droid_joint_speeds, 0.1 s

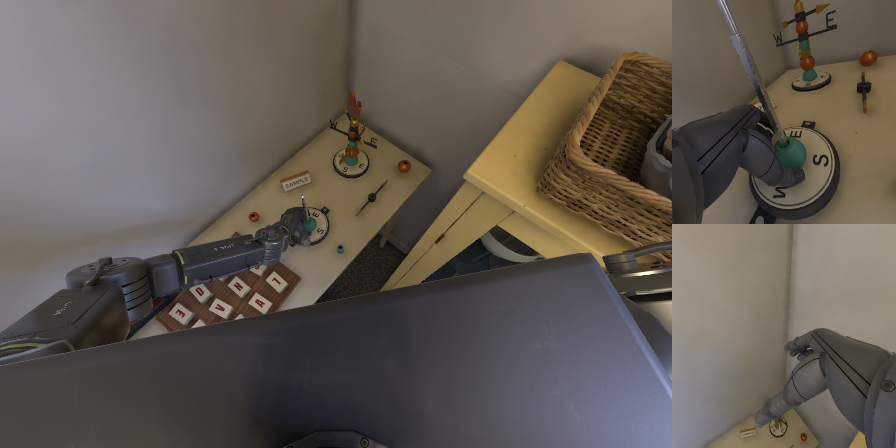R joints 12 131 39 106 -52 59 -108, 395 -190 834, 31 59 -74, 94 -30 16, 81, tips 13 -10 103, 18 89 104, 3 90 105, -11 90 102, -24 88 86. L joints 38 25 -96 75 -25 -29 125, 460 7 31, 8 -44 -89, -99 10 -14, 33, tips 12 -8 104, 12 -70 105, 5 -38 53, -9 -35 47, -18 -34 43. Torso joints 882. Base. Camera 112 -12 769, 41 -8 -91, -19 -98 0

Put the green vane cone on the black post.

[0.00, 0.00, 0.00, 0.00, 0.00, 0.00, 0.00, 0.00, 0.000, 0.000, 0.000, 0.000, 0.000, 0.000, 0.000, 0.000, 0.000, 0.000, 0.000, 0.000, 0.000, 0.000, 0.000, 0.38, 0.34, -0.12, 0.87, 0.63, -0.44, -0.43, 0.57, 0.000, 0.000, 0.000, 0.000, 0.000, 0.000, 0.000, 0.000, 0.000, 0.000, 0.000, 0.000, 0.000, 0.000, 0.000, 0.000, 0.000, 0.000, 0.00]
